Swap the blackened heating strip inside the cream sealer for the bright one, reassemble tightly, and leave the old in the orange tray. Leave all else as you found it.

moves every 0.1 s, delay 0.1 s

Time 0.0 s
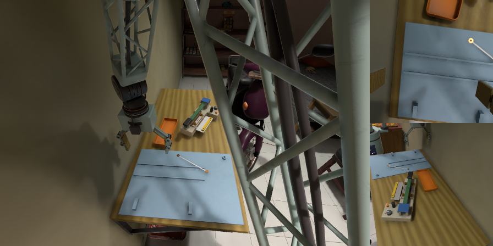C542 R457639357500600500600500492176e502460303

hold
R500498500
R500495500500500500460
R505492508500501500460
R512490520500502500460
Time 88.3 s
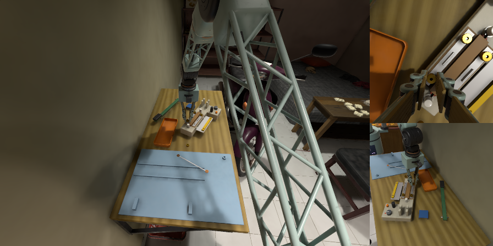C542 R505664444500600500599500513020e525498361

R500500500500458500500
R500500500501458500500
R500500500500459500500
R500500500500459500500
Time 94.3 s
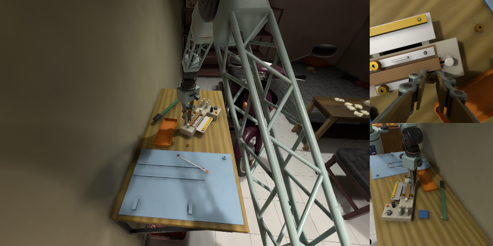C542 R505664444500600500422500438021e525498361

hold
hold
hold
R500500500500483500500
R500500500500465500500
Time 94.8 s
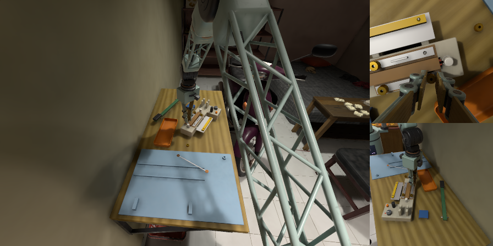C542 R505664444500600500423500436020e525498361

R500500500500459500500
R500500500500459500500
R500500500500459500500
R500500500500459500500
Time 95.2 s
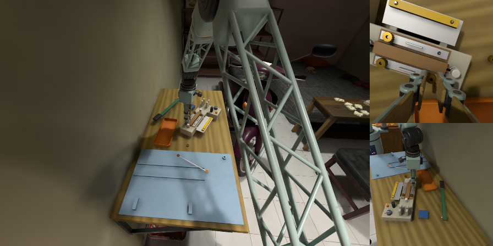C542 R505664444500600500474500404020e525498361

R500500500500458500500
R500500500500458500500
R500500500500459500500
R500500500500459500500
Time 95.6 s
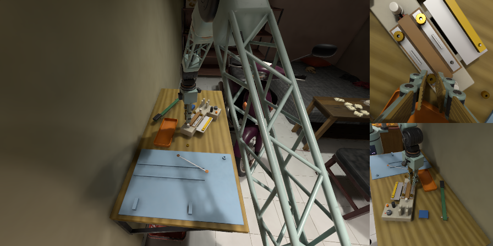C542 R505664444500600500535500406020e525498361

R500500500500459500500
R500500500500459500500
R500500500500458500500
R500500500500458500500
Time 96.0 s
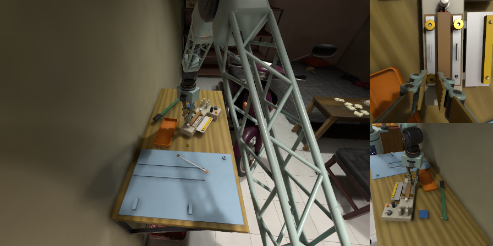C542 R505664444500600500583500444020e525498361

R500500500500459500500
R500500500500459500500
R500500500500459500500
R500500500500459500500
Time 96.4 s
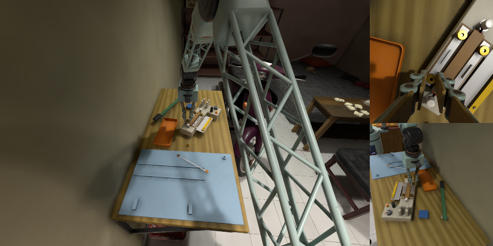C542 R505664444500600500600500502020e525498361

R500500500500458500500
R500500500500458500500
R501500500500459500500
R501500500500459500500
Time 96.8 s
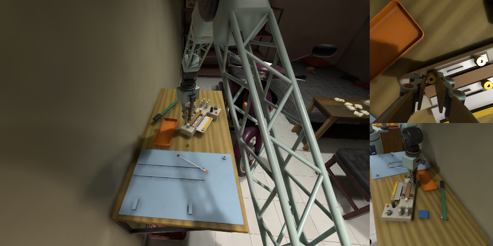C542 R505664444500600500580500560020e525498361

R500500500500459500500
R500500500500459500500
R500500500500459500500
R501500500500459500500
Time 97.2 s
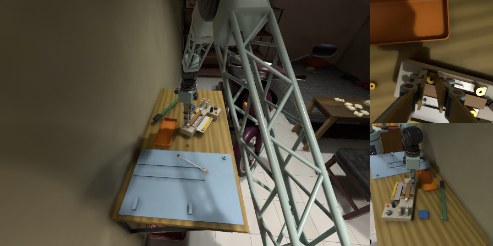C542 R505664444500600500530500595020e525497361

R500500500500458500500
R500500500500458500500
R500500500500459500500
R500500500500459500500
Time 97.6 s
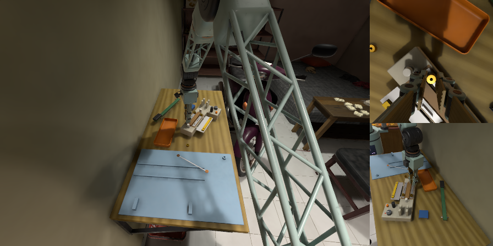C542 R505664444500600500469500595020e525498361

R500500500500459500500
R500500500500458500500
R500500500500458500500
R500500500500459500500
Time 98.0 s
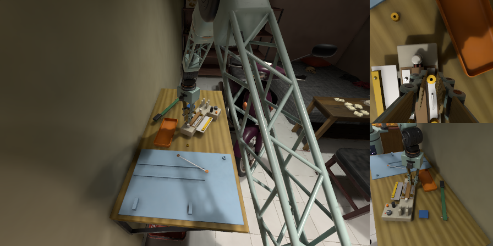C542 R505664444500600500419500559020e525498361

R500499500500464500500
R500498500500479500500
R500497500
R500496500
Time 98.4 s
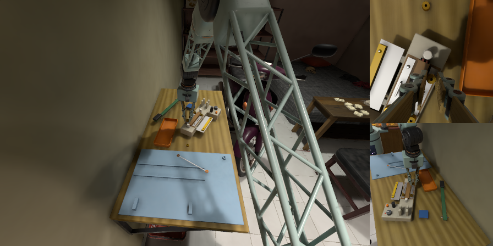C542 R505664444500600500402500521020e525498361

R500497500
R500498500
hold
hold
R500497500
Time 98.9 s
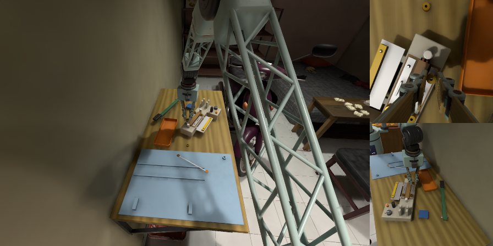C542 R505663444500600500402500522020e525497361

R501493499500504500500
R502487494500515500500
R503485488500527500500
R506487477500534500500
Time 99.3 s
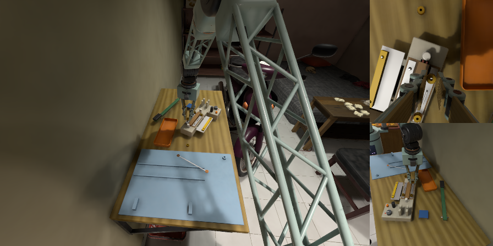C542 R506659442500600500407500536020e526495359

R509492468499537500500
R512497461499539500500
R512501460499540499500
R511505460498541499500
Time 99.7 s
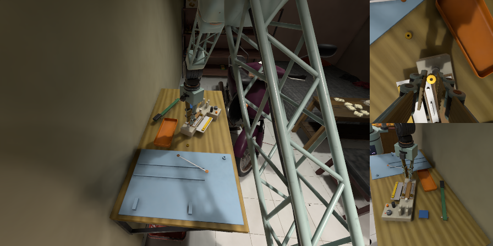C542 R510656428499600501441498581020e528485351

R511506461498541500500
R511508462498542500500
R511509462498542500500
R511511463498542500500
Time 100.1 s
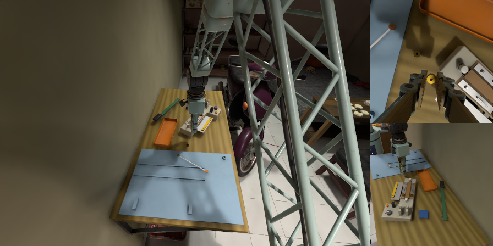C542 R515659412500600501499499600020e530479345

R511511463498541500500
R511512463498541500500
R511515463498541500500
R511518463498541500500
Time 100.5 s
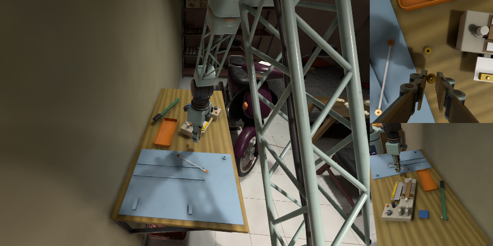C542 R520664396500600501557499582020e532476341

R510519464499539500500
R508521471499536499500
R506521480499534499500
R503519490498524500500
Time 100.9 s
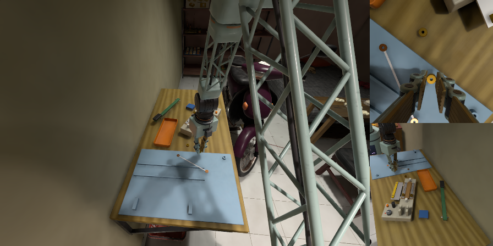C542 R523673383500600501592500538020e532476342

R501514497499511500500
R500508499499503500500
R500505500500501500510
hold
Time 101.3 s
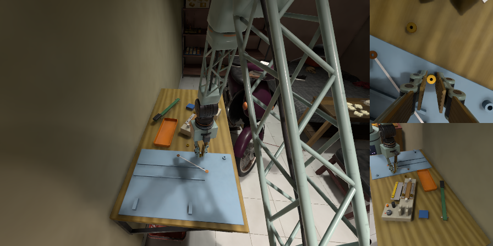C542 R524678381500600499597500522020e531481347

hold
hold
R500500500
hold
hold
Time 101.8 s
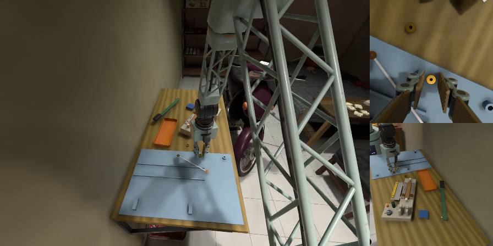C542 R524679381500600500598500522030e531481347

R500494500
R500488502500503500500
R499483511500515500497
R499482523500528500497
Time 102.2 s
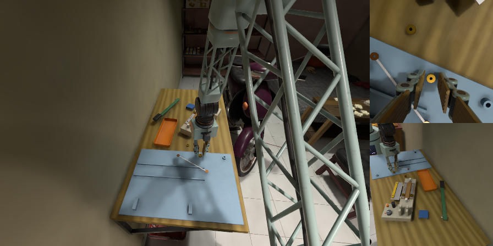C542 R524675381500600500598500518030e532479345

R498481536500536500500
R497481547500539500500
R497484552500541500500
R497486553500542500500
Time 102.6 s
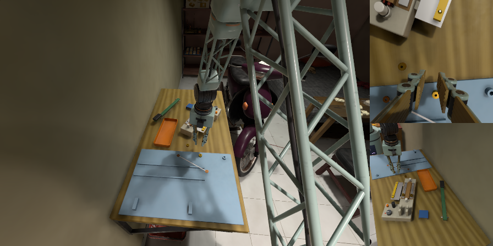C542 R523667398500600499594500465027e534478344

R497487551501542500500
R497489550502541500500
R497490549502541500500
R498490549502542500500
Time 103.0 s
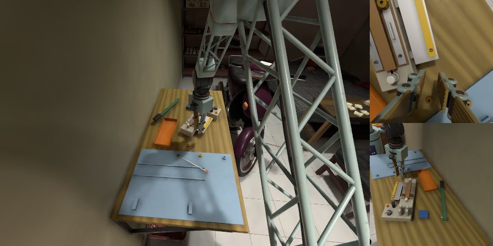C542 R522661420500600499556499417027e534482349

R498492550502542500500
R497492550502541500500
R497493550502541500500
R497494551502541500500
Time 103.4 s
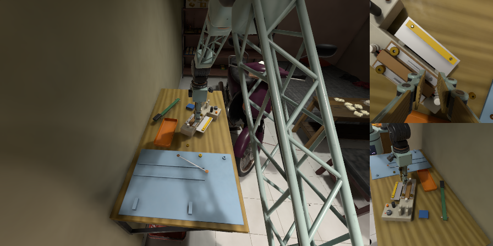C542 R521657441500600498497498400027e535490357

R497495551502540500500
R497499550502539500500
R497502544503538500500
R498506530503536500500
